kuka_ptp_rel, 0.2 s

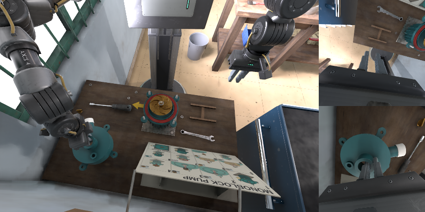R joints 100 28 -120 73 -69 15 23, 617 -312 153, -1 -1 -100, -92 -39 1, 11. L joints 123 40 -114 132 -72 17 -6, 409 258 282, -1 0 -100, -11 -99 0, 19. Torso joints 782. Base. Camera 770 -37 758, -45 1 -89, -1 100 1

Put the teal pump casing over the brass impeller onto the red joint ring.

R: PTP_REL {A1 3.42, A2 -0.43, A3 2.31, A4 7.89, A5 -2.32, A6 -0.46, A7 0.50}
R: GRIP(0.1)
L: PTP_REL {A1 0.08, A2 0.15, A3 0.02, A4 0.23, A5 0.00, A6 -0.03, A7 0.10}
